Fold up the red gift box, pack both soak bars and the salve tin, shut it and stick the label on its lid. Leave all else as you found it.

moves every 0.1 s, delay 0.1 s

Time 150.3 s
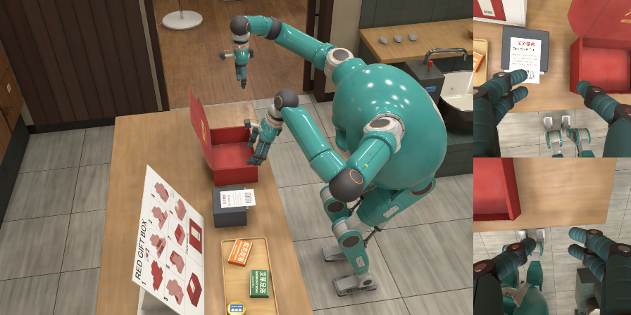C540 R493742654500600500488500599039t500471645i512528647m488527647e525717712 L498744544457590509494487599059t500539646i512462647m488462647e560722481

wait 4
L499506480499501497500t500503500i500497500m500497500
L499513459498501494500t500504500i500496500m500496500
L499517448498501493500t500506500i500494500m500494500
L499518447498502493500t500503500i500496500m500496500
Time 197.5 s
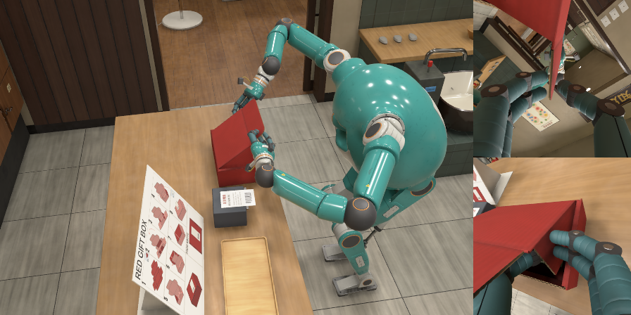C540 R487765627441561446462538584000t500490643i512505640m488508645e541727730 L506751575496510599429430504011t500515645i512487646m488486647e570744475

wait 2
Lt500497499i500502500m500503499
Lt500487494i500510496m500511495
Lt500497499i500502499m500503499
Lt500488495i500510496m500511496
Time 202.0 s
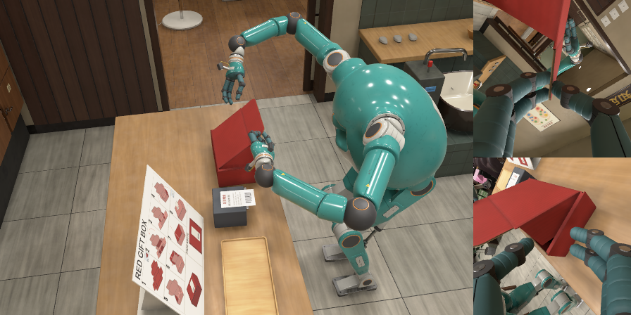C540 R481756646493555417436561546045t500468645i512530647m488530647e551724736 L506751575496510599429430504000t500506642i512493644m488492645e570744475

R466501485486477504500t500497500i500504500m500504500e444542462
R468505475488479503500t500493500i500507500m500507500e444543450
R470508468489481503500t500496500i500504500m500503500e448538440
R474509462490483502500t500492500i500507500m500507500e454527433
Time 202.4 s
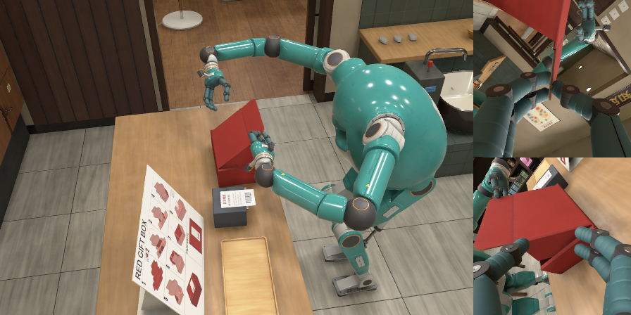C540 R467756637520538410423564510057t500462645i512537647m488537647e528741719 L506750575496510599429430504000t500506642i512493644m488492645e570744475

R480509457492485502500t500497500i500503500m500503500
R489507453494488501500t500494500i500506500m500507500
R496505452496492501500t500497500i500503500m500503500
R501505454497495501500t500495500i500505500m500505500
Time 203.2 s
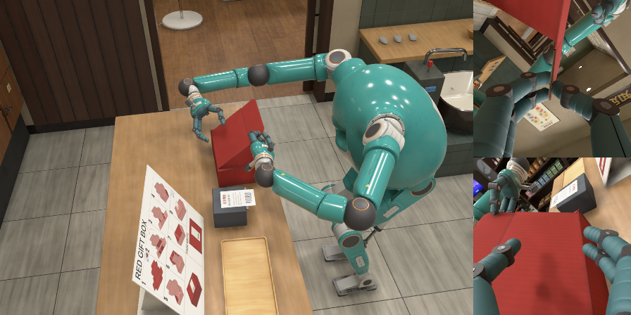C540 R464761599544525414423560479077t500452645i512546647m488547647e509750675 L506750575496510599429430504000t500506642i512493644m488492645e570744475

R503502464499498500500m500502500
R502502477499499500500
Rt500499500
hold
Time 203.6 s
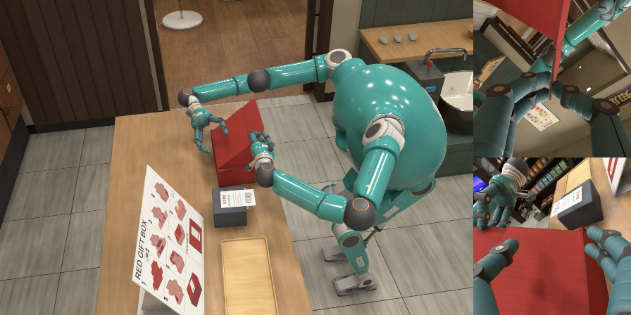C540 R466761586546524415424560476082t500450645i512549647m488549647e509750663 L506750575496510599429430504000t500506642i512493644m488492645e570744475

hold
R500502494 L502504500499500507500e502498499
R501504488 L504506500497501515500
R502504485 L505508499496501519500
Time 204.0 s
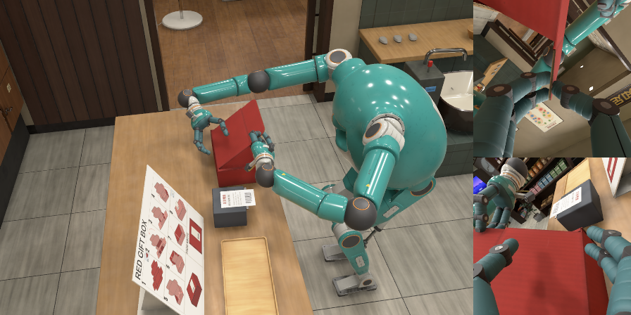C540 R466762584546524415424560476082t500450646i512549647m488549647e509750662 L506751575496511599434425506000t500506642i512493644m488492645e570744474

R501505486 L505508499496501519500
R501505486 L504508500496501519500
R502505486 L504508500496501519500
R503507488 L503509500495501519500
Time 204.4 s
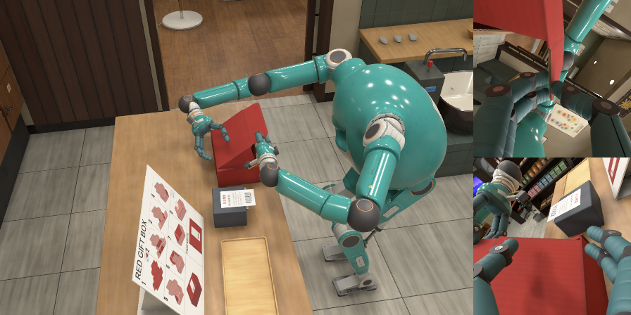C540 R467764578546524414424560476082t500450646i512549647m488549647e509750657 L508755575493517598458410513000t500506642i512492645m488493644e572744473

R503509490 L503509501495501519500
R503510492 L503508501495501519500t500476485i500523488m500522487
R503509495 L503508501495500520500
R503507497 L502508500494500519500i500525487m500521488
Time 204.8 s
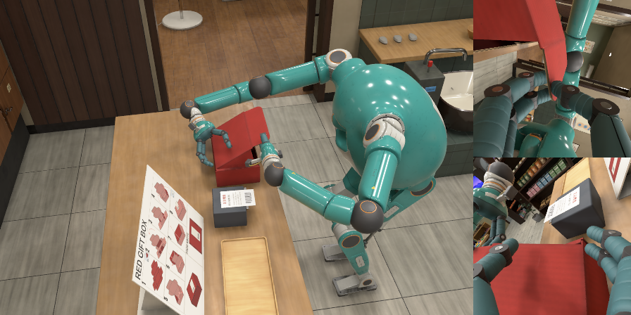C540 R468768574546524415424560476082t500450646i512549647m488549647e510752655 L510758575489523597484403521000t500506642i512490646m488495644e575745473

R502505499 L501509500494500519500e505496498
R502503500 L500508501494499519500i500527485
R502503500 L500508501494499519500
R502503500e499500503 L499508500494499520500
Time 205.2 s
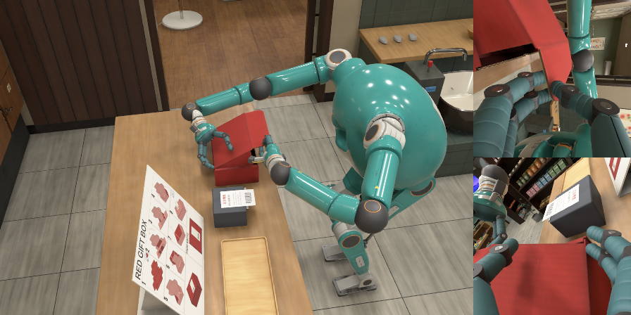C540 R469770574546524414424560476083t500450646i512549647m488550647e510754656 L510762575482528594510405530000t500506642i512489646m488495644e577743472

R502503500e500499504 L498508500494499520500
R503503500e499501505 L497508500494498519500i500528484m500519489
R503504500500499500500m500497500e501503503 L495508499495498519500
R503504500m500496500 L494508499495497520500
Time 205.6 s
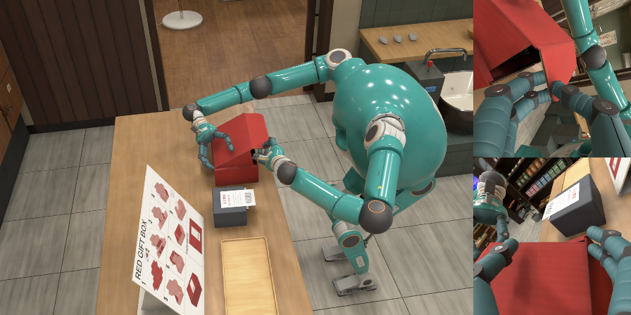C540 R470770574546524414423559476084t500450646i512549647m488553646e510754658 L510765575473531591535415539000t500506642i512489646m488495644e580743471

R503504500m500494501 L494507499494497520500
R504504500m500493501 L494507499494497519500
R504505500m500492501 L495507499495497518500
Rm500491501 L496505499497497511500
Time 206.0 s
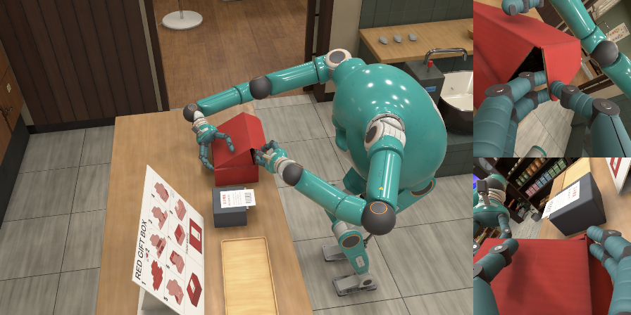C540 R470771574545524414423558476085t500450646i512549647m488554646e510755659 L508768575462529588556432547000t500506642i512490646m488494645e582744470

Rm500490501
Rm500489501
Rm500488501
Rm500488501
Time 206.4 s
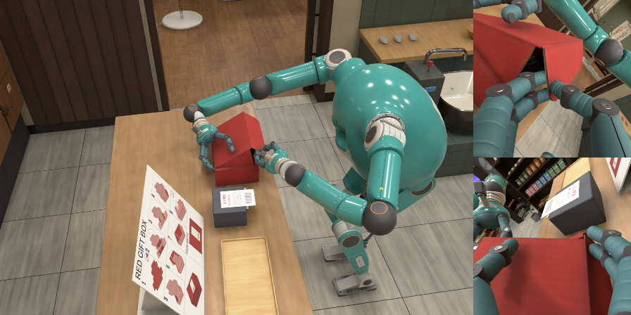C540 R470772574545524414423558476085t500450646i512549647m488553646e510756659 L508769575459528587560437549000t500506642i512491646m488494645e583744470

Rm500488501
Rm500487500
Lt500477486i500526484m500521488
Rm500487500
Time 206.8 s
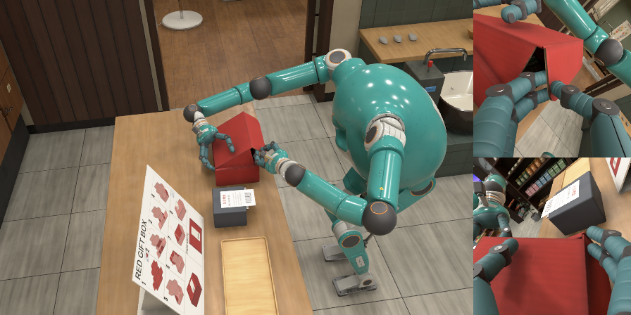C540 R470772574545524414423559476084t500450646i512549647m488551646e510756659 L508769575459528587560437549000t500506642i512491646m488494645e583744470

hold
hold
Rm500487500 L495499499498499496500
L492498499496498494500
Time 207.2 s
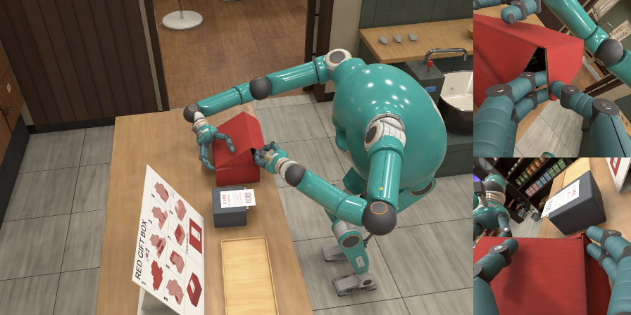C540 R470772574546524414423559476083t500450646i512549647m488550646e510756659 L508769575459529586559436549000t500506642i512491646m488494645e583744470

L491499498495497500500
L492500498495496506500m500523486
L494501498497497506500
hold
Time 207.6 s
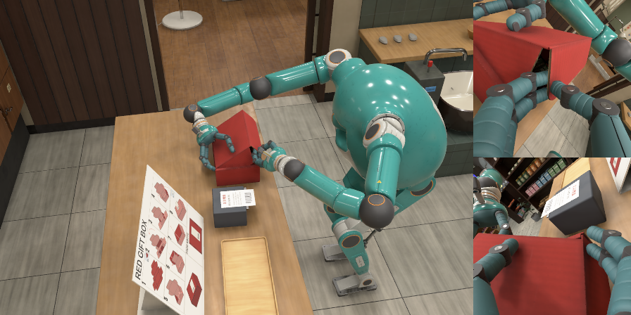C540 R470772574546524414423559476083t500450646i512549647m488550646e510756659 L506769575456534583559442556000t500506642i512493645m488492646e580737471

hold
L498500498t500479487i500523486
Rm500487501 L499500497497498496500t500489495i500511494m500512494
R503500500500500499500 L501499495493497493500t500501500i500500501m500500501
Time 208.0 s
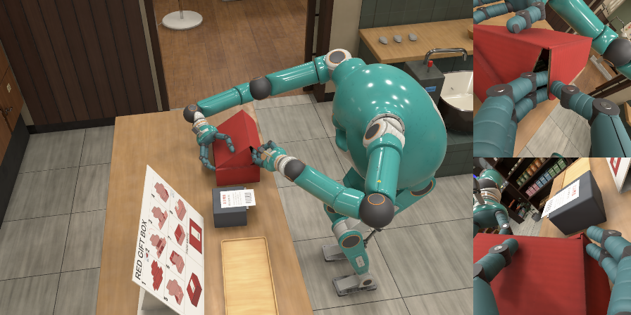C540 R470772574546524414423559476083t500449645i512549647m488550646e510756659 L505769575455534583560443556000t500506642i512493645m488492646e580737471

Rm500487500 L501499495490496492500t500502500i500498500m500499500
Rm500488500 L500500495489496491500t500500499i500500499
L499500496487496490500t500500499i500499500m500499499
R501500500500501500500m500490500 L499499496485495489500t500498499i500499500
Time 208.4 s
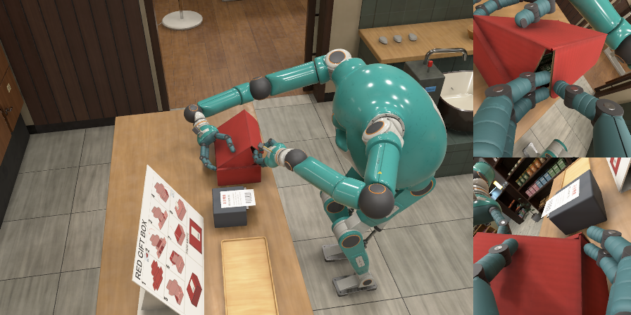C540 R471772574545524414423559476082t500449645i512549647m488547647e510756660 L506768573457550575551445566003t500511643i512492645m488490647e579729472

L498499497483494489500t500506501i500491501m500491500
R501499500m500492500 L497499497483494490500t500506501i500493500m500493500e477493511
R501499500500500499500 L496500497485495491500t500513502i500489501m500489500
Rm500493500 L496501497488495492500t500511502i500492501m500495500
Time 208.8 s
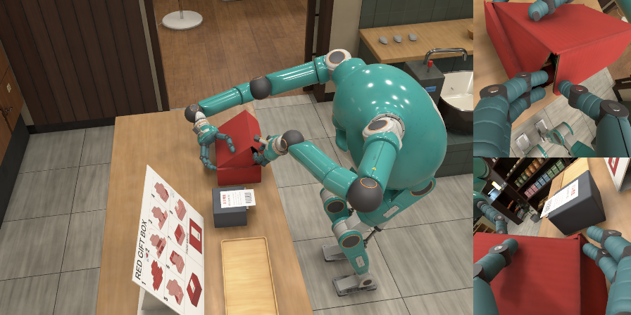C540 R471772574544524414423559477082t500449645i512549647m488546647e510757661 L506768571461571558538455581015t500517644i512486645m488484646e571726475

Rm500494499 L493503497491496493500t500515501i500485501m500492500
R502499500500500499500 L490506496494497495500t500511500m500495500
R502499500500501499500m500495499 L488509496497497497500t500512500i500491501m500492501
Rm500495500 L486510496t500509500i500495500m500493500
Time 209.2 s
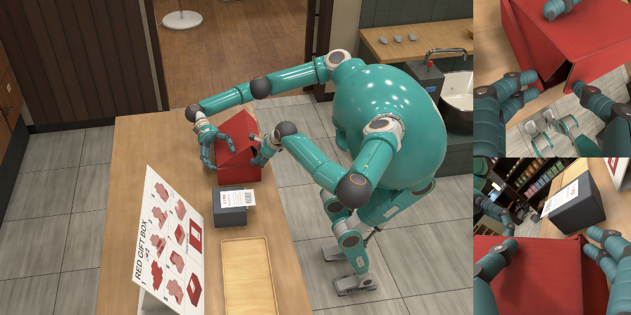C540 R471772575544524413423560478082t500449645i512549647m488547646e510757662 L504769570465580549532461587043t500534645i512473646m488476646e564725478

R501499499500500500500m500495500 L484511496
Rm500495501 L484510497t500501500
R501499499m500496501 L489507498t500497500i500499500
Lt500494500
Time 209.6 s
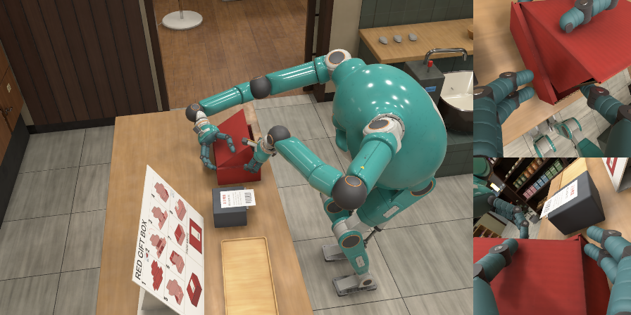C540 R471772575543524413423559478082t500449645i512549647m488548646e510758663 L498773568465580548531462587056t500543645i512470646m488470646e562727479

Lt500492500
Rm500496500 Lt500490500
Lt500489500
Lt500489500
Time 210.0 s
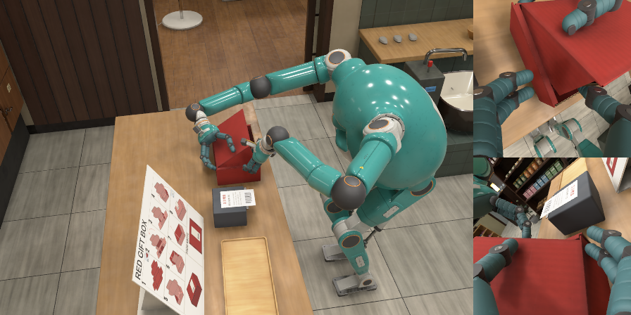C540 R471772575543524413422559478083t500449645i512549647m488549647e510758664 L498773568465580548531462587052t500539645i512470646m488470646e561728479

Lt500490500
Lt500491499
R501500499500500499500 Lt500492499
hold
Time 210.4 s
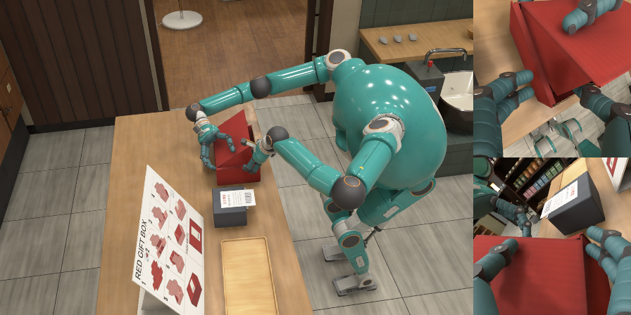C540 R471772575543524413422559478083t500449645i512549647m488550647e510758663 L498773568465580548531462587046t500533646i512470646m488470646e561728479

hold
hold
R502504502 L500506501t500496499
R502508504500499499500 L503510502t500497499
R502512505500498499500 L504513503500498499500t500498500
